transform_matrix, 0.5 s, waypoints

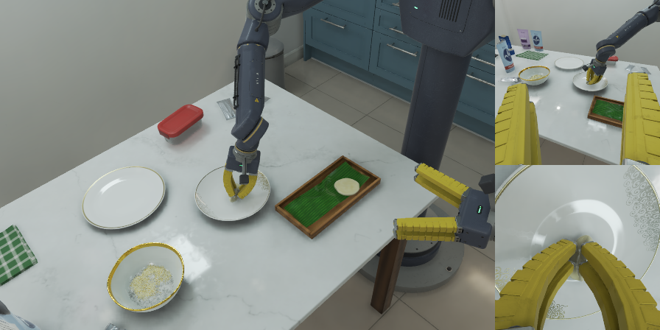R 752 -129 26, 27 -8 -96, 72 -65 25, 5. L 646 354 332, 39 -92 -7, -91 -40 13, 110. Camera 1169 663 986, -37 -62 -69, -80 59 -10
right matrix: 0.644 0.718 0.266 0.752 0.757 -0.649 -0.079 -0.129 0.116 0.252 -0.961 0.026; gripper: 0.005
left matrix: 0.146 -0.908 0.392 0.646 -0.013 -0.398 -0.917 0.354 0.989 0.129 -0.070 0.332; gripper: 0.110

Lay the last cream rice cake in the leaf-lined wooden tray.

right matrix: 0.660 0.738 0.138 0.758 0.741 -0.670 0.041 -0.135 0.123 0.076 -0.990 0.024; gripper: 0.009
